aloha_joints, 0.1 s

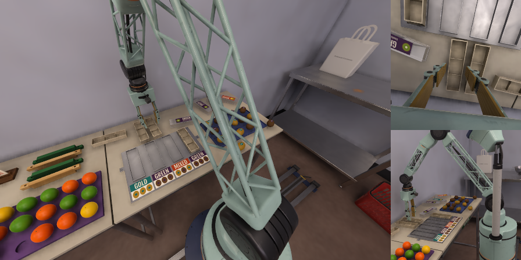R joints -9 33 110 0 37 7, 733 108 922, 0 0 -100, -4 100 0, 66. Torso joints 63. Base. Head -30 46. Camera 50 170 1493, 60 -35 -72, -50 -87 0
[-0.153, 0.578, 1.922, -0.002, 0.640, 0.116, 0.38, 0.063, 0.000, 0.000, 0.000, -0.522, 0.804]

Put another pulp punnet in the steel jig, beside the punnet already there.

[-0.153, 0.599, 1.934, -0.002, 0.604, 0.116, 0.38, 0.063, 0.000, 0.000, 0.000, -0.522, 0.804]
